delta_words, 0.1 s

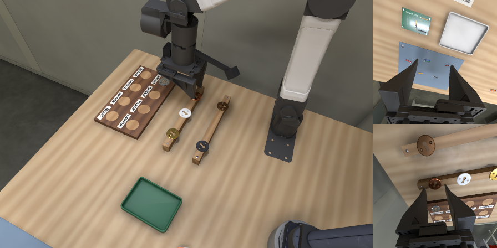R 51 507 477, -1 100 0, -42 0 -91, 44. L -237 447 -46, 6 100 0, -34 2 -94, 75. Camera 557, 4 81 58, 100 -5 0

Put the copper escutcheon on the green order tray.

R down 8 tipaway 0
